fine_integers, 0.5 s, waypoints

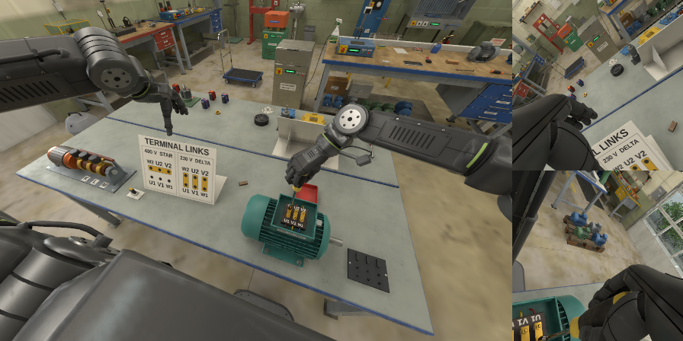R 447 2 403, 4 3 -100, -64 77 0, 22, tips 13 21 104, 17 53 105, 4 59 104, -11 52 102, -23 53 92. L 444 370 527, 0 0 -100, -98 -21 0, 81, tips 13 10 103, 18 -89 104, 3 -90 105, -11 -90 102, -24 -88 86. Base. Camera 127 28 804, 61 21 -77, 33 -94 0
44712,229,40252,-10511,29100,265,2215,1292,2142,10395,1737,5319,10513,353,5914,10445,-1066,5177,10223,-2284,5344,9198,44350,37033,52741,24411,-19747,-6,8060,1261,1037,10329,1774,-8903,10426,337,-8953,10525,-1054,-9010,10210,-2366,-8787,8575,0,0,0

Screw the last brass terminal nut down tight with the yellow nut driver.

44550,856,40060,2852,30759,-215,749,1472,4545,9504,1671,3739,9932,371,5025,10096,-1066,4781,10124,-2285,5302,9196,44285,36960,52778,24416,-19750,-6,8060,1261,1037,10329,1775,-8903,10426,337,-8953,10525,-1056,-9010,10210,-2368,-8786,8575,-11,-2,0
